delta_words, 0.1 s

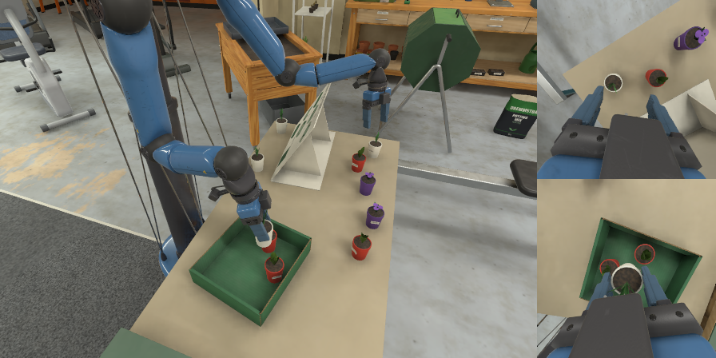R -28 613 518, 28 96 -1, -4 1 -100, 52. L 396 598 1022, 10 98 -18, -87 0 -50, 78. Base. Camera 1573, -2 65 76, 100 3 0

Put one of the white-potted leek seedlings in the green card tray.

R left 29 down 20 near 10 tipaway 0 close 1 L right 26 down 23 away 17 tipaway 2 cw 2 tipleft 1 B500500500
